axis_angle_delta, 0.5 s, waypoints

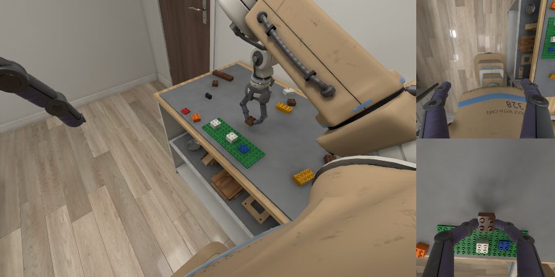R 379 -488 72, 0 0 -100, -100 -5 0, 24, tips 0 -19 145, 0 22 146. L 279 51 399, 0 0 -100, 0 -100 0, 126, tips 0 75 146, 0 -74 147. Base. Head -38 48. Camera 88 -51 512, 53 -41 -74, -62 -79 0

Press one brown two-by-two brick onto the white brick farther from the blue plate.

right position: 8.8 8.9 0.0; rotation: 0.00 -0.14 -0.99 2.3; gripper: 1.0; thumb: 0.0 3.1 -1.7; index: 0.0 -4.6 -2.8
left position: 0.0 0.0 0.0
base: 0.0 0.0 0.0
